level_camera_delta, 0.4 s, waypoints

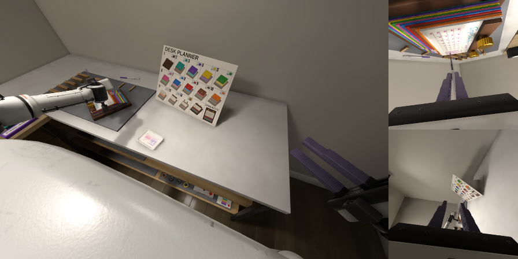R 278 300 176, -52 0 85, 0 100 0, 40. L -530 403 636, -58 30 76, -80 0 -61, 11. Base. Head 24 52. Camera 1345, 0 78 62, 100 0 0

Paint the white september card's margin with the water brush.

R499500501500499500500 L486502490499499500489
